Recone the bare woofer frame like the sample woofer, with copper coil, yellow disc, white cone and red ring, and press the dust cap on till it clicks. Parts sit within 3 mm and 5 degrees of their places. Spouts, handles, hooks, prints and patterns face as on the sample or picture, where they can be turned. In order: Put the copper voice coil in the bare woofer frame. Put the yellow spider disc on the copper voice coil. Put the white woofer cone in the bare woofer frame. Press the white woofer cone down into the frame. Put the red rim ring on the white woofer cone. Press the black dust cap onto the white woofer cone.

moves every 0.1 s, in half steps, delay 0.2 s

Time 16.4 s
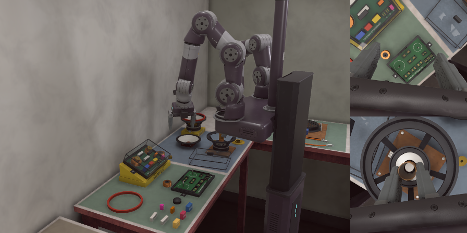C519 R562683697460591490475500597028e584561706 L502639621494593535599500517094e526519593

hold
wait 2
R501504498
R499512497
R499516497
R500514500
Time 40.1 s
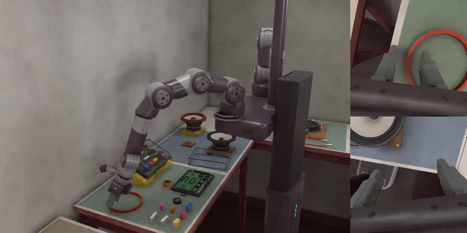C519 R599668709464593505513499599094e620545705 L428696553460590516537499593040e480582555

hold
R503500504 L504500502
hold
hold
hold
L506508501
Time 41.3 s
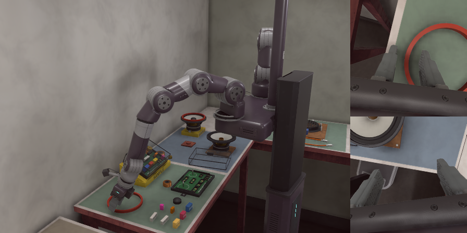C519 R599668710464593505513499599094e620545706 L430702553460590516537500593037e481587555

L502500501
L502498501
L502498501500500500477
hold
hold
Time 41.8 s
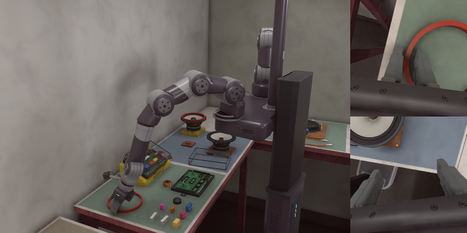C519 R599668710464593505513499599094e620545706 L430704553460590516537500593023e481589555

hold
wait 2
L503480499
L502456501
L501426503500502500500
L507408508
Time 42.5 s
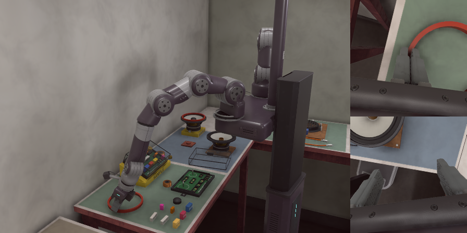C519 R599668710464593505513499599094e620545706 L430703553460590516537500593006e481588555

L521406526500506500500
L536416549501512498500
L549430569501518498500
Re501500498 L557444579501520498500e521432539
L560454586501522498500
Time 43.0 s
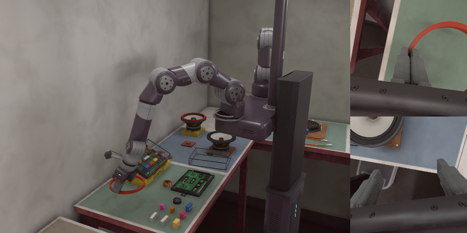C519 R599668710464593505513499599094e620545706 L434682557460590517541501591006e484566558

L562456586503522499500
L564458587503524499500
L564462587501524498500
L565470590501526498500
L567476591503526499500
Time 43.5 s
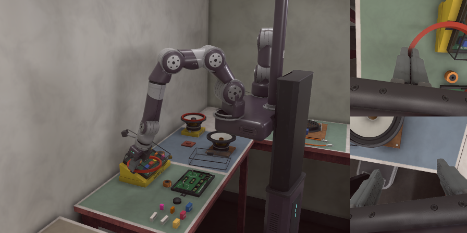C519 R599668710464593505513499599094e620545706 L449668579464590524558501582006e492551570

L567484591503528499500
L569490592501528498500
L569496594501528498500
L569502594503530499500
L569506592503530499500
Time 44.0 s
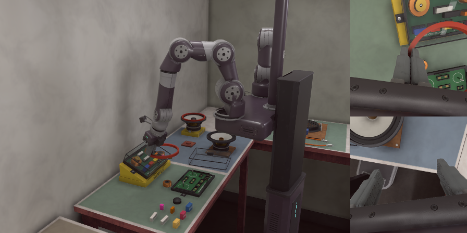C519 R599668710464593505513499599094e620545705 L467663602471590531575501566006e502543584

Re501500498 L567508591503530499500e519506556
L567510591503530499500
L569510590501532498500
L569508590501530498500
L569508592503530499500
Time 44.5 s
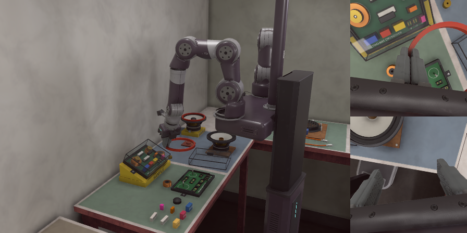C519 R599668710464593505513499599094e620545705 L485664627481590538590501544006e510544599

L569508592503530499500
Re503500513 L569508590503530499500e518506531
L568510587501530498500
L569510590501530498500
L569508590501530498500
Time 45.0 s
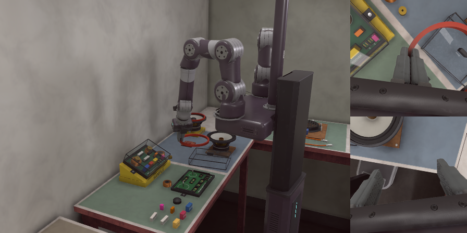C519 R599668710464593505513500599094e620545706 L503667650492591542598501518006e520547614

L568506589503532499500
L568508587503532499500
L568508587501530498500
L568508587501530498500
L568508589503530499500
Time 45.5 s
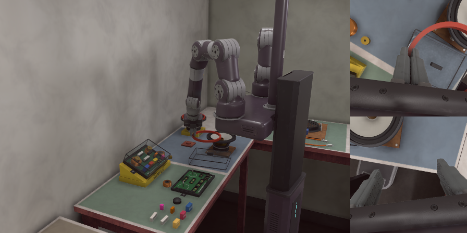C519 R599668710464593505513499599094e620545707 L521670674503591542600501490006e528551630

L566508588503530499500
L565506585501528498500
L561508579501526498500
L556514568503524499500
L536522545503516499500
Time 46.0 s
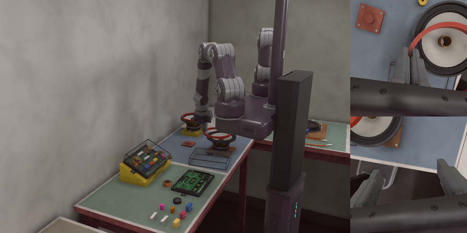C519 R599668710464593505513499599094e620545707 L539672697515591539593500464006e536556647

L517526520501508498500
L504516504
L500504500
hold
hold
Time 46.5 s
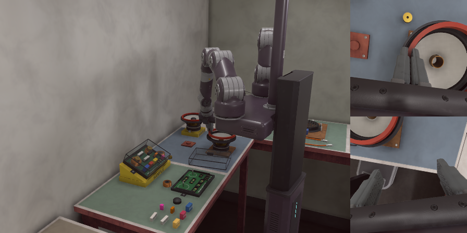C519 R599668710464593505513500599094e620545706 L547678708520591537588500453006e540563656

hold
hold
L500498496
L499498493
hold
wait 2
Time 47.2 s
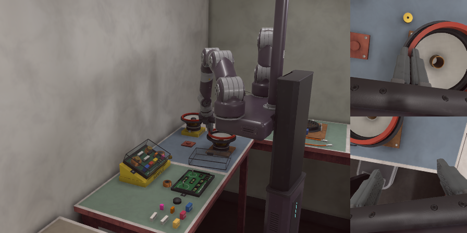C519 R599668710464593505513500599094e620545707 L547678707520591537588500453006e539563655

L500506500
L499514502
L499516502
L498512499502500501513
L499506497
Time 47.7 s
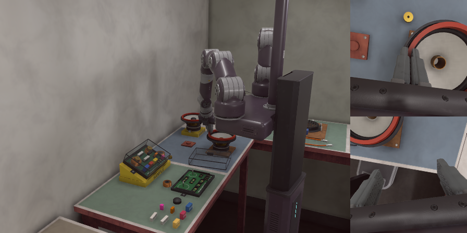C519 R599668710464593505513500599094e620545707 L547680708520591537588500453006e539565656

hold
hold
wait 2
R511498501500506500500 L500478496
R524498505500512500500 L495458488500498500500
R536498509500518500500 L480456459500490500500
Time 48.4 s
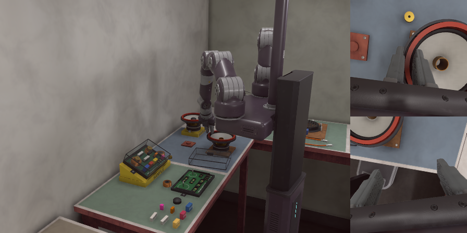C519 R599668710464593505513500599094e620545707 L546681708520591538588500453019e539567656

R542498510500522500500 L463468426498482499540
R537496507500520500500 L453480405498476499540e478468445
R526496506501514498500 L448488397498474499529e475472443
R513498502501508498500 L446492393497474501500
L445492395497474501500
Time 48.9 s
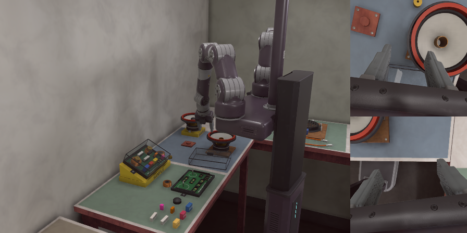C519 R608668713465593511530500595094e628545705 L538673693515590540594500466060e536556647

L447494396497474501500
L447494396497474501500
L446494397497474501500
L445494395497474501500
L445492395497472501500
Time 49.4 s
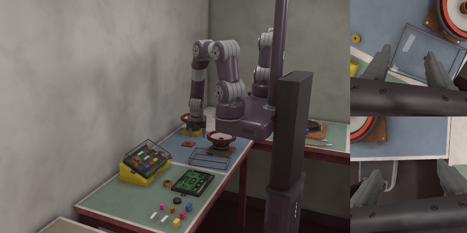C519 R609668713466593512532500595094e629544705 L523670666505591541599500489060e529551629

L445492395497472501500
L445494395497474501500
L445494395497474501500
L447494396497472501500
L450498393496472500500
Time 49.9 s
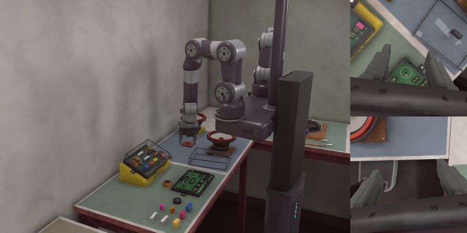C519 R609668713466593512532500595094e629545705 L508668639495591541599499514060e520547611

L454506390496470500500
L459514388497468501500
L468524388498468499500
L477534388496468498500e474530421
L483542389496466500500
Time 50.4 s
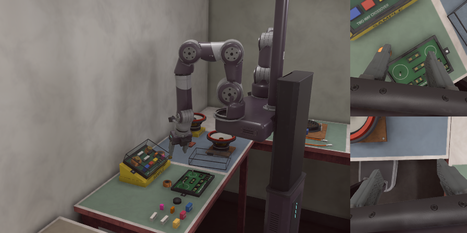C519 R609668713466593512532500595094e629545705 L496670611485592537592499540060e511547591

L490548393496466500500
L498554394496466500500
L501556398496466500500
L502554405498468499500
L500552418498472499500
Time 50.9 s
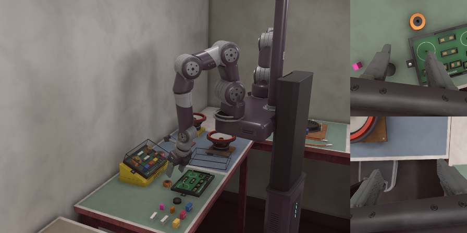C519 R609667713466593512532500595094e629544705 L493682583475592530576499565060e508558568

L500546446496482498500
L501538476496492500500
L501522494
hold
L500500500
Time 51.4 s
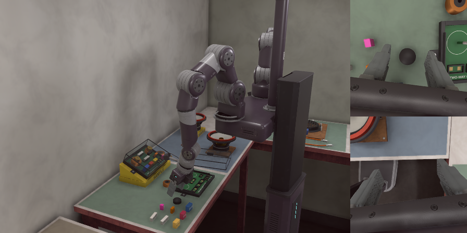C519 R609667713466593512532500595094e629544705 L493694569471593525564499577060e510571554

L500500500500500500500
hold
hold
hold
hold
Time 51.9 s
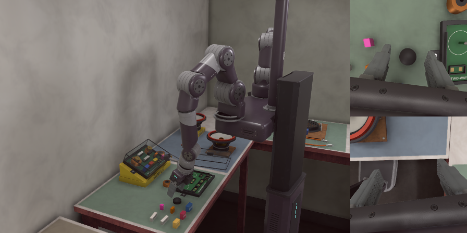C519 R609667713466593512532500595094e629544705 L493694569471593524564500577060e510572555

R499500502
L499500502
hold
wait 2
L500512500500500500491
L503526499e489528490
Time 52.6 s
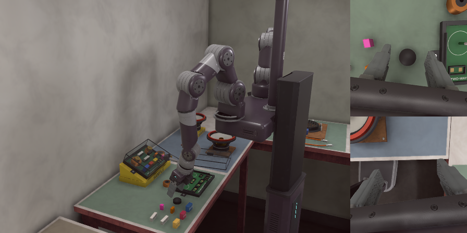C519 R609668713466593512532500595094e629545705 L493695569471593524564500577060e510572555

Re502500501 L503534499e488534488
R498498499 L504534500
L504532500
L503526499
L502514501
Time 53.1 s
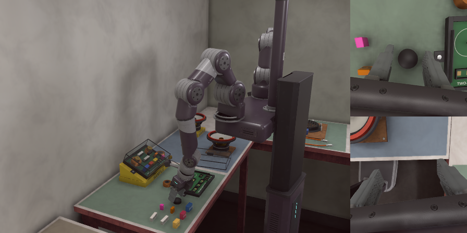C519 R609667713466593512532500595094e629545705 L494702569471593524564500577051e508578553

L500504500
hold
L500500500500500500460
L500498500500500500460
L500498500500500500460
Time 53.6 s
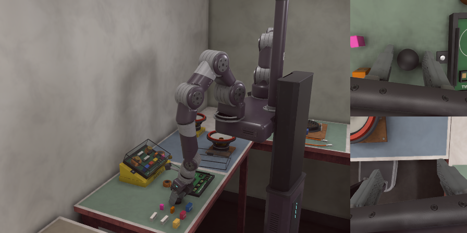C519 R609667713466593512532500595094e629544705 L494705569471593524564500577051e508582553

L500500500500500500490
L500500500500500500490
L500498500500500500490
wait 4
L500480500
L499456502
L500432513500504500500
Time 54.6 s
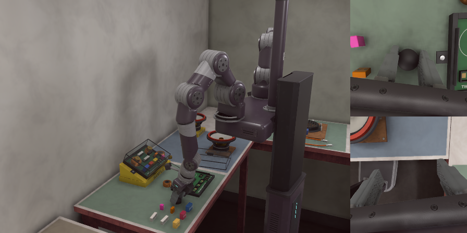C519 R609667713466593512532500595094e629544705 L494705569471593524564500577035e508582553

L501420534502508501500
L500432567504516502500
L500452596505524503500
L499468611505528503500e469474581
L501472616505530503500e467480589
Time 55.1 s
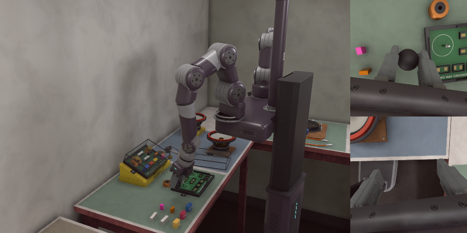C519 R609667713466593512532500595094e628544705 L494688579472592527570500572035e509566560

L503476615507532504500e476482593
L509476614507530504500
L519476612507530504500
L527478612507532504500
L537480610508534502500
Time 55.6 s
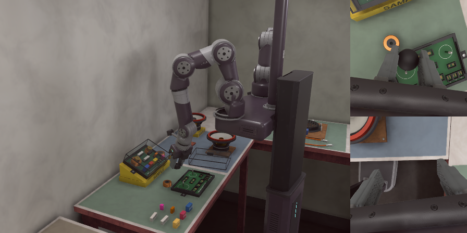C519 R609667714466593512532500595094e629544706 L495681608479591536586500551035e504560585

L545482607508534502500
L554484603508534502500
L561486597509534500500
L568488594507534499500
L570490593507534499500
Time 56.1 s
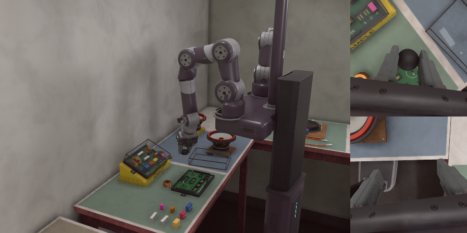C519 R609667714466593512532500595094e629544705 L507677636489588545597501523035e513556608

L571492591507534499500
L572492589507534499500
L575492588508534497500
L577492587508534497500
L578494585506534496500
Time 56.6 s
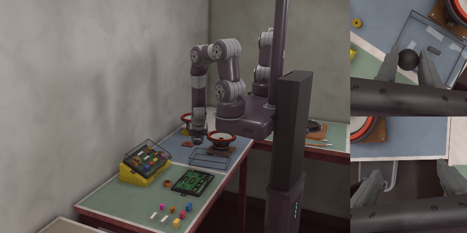C519 R609668714466593512532500595094e629544705 L526674661503586551600501493035e526556624

L579496584505534498500
L579496584506534496500
L577494583506534496500
L577494580506532496500
L572498576506530496500
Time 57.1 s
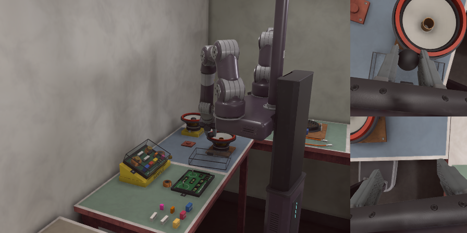C519 R609668714466593512532500595094e629544705 L547674683520584551593500463035e538558636

L555514556505522498500
L536532536504516497500
L517538515
L504534504
L501522498
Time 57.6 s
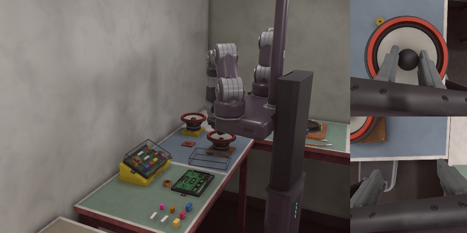C519 R609668714466593512532500595094e629544705 L561678699532581548583499445035e544565646

hold
hold
hold
hold
hold
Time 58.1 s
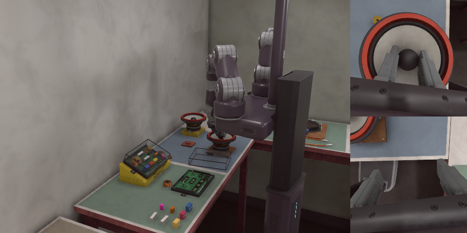C519 R609668714466593512532500595094e629544705 L562682699533581549583499445035e544570647

L499498497
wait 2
L500502496
L501506494
L501508494501500503500
L502508496
L503504499500500500500
L502502501
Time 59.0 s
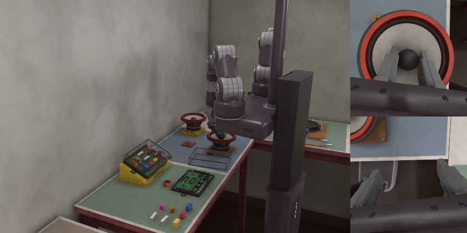C519 R609668714466593512532500595094e629544705 L562683698532581549583500445035e545571647

L500502500
L500502500496500503500
L500502500493500505500
L500504500489500508500
L501504498487500509500
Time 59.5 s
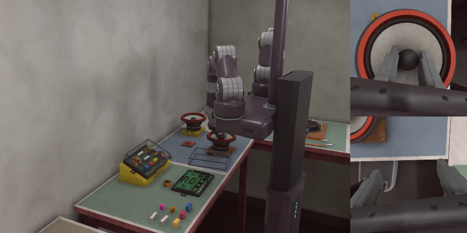C519 R609668714466593512532500595094e629544705 L562684699532582548583500445035e545571648

L501502498484500510500
L501502498481500511500
L499504497481500511500
L499502497489500508500
hold
